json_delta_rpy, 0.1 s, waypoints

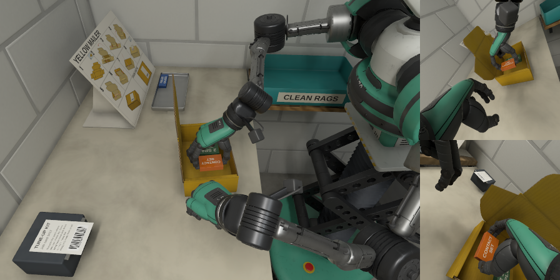R 505 119 100, -1 -1 -100, 99 17 -1, 59, tips 15 10 124, 24 84 125, 7 84 125, -10 43 56, -22 42 51. L 493 308 142, 8 -12 -99, -61 78 -14, 32, tips 15 -23 125, 24 -70 126, 6 -70 125, -10 -40 66, -21 -39 60. Base. Camera 493 626 670, 2 -72 -69, -100 -4 2

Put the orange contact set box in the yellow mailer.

{"right": {"position": {"x": 4.0, "y": -1.4, "z": -11.4}, "rotation": {"roll": 0.0, "pitch": 0.0, "yaw": -0.1}, "grip": 0.47, "thumb": {"thumb_x": 0.5, "thumb_y": 18.1, "thumb_z": -2.0}, "index": {"index_x": -1.4, "index_y": -9.7, "index_z": -0.8}, "middle": {"middle_x": -0.3, "middle_y": -8.7, "middle_z": -1.2}, "ring": {"ring_x": -0.2, "ring_y": -0.1, "ring_z": -0.2}, "little": {"little_x": 0.7, "little_y": -1.1, "little_z": 1.2}}, "left": {"position": {"x": 0.0, "y": 0.0, "z": 0.2}, "thumb": {"thumb_x": 0.1, "thumb_y": 0.1, "thumb_z": 0.0}, "index": {"index_x": -0.5, "index_y": -0.8, "index_z": -0.1}, "middle": {"middle_x": 0.0, "middle_y": -0.1, "middle_z": 0.0}, "ring": {"ring_x": 0.0, "ring_y": -0.1, "ring_z": -0.5}, "little": {"little_x": 0.1, "little_y": 0.0, "little_z": -0.7}}, "base": {"forward": -0.2, "left": 0.8, "turn_left": 0.0}}
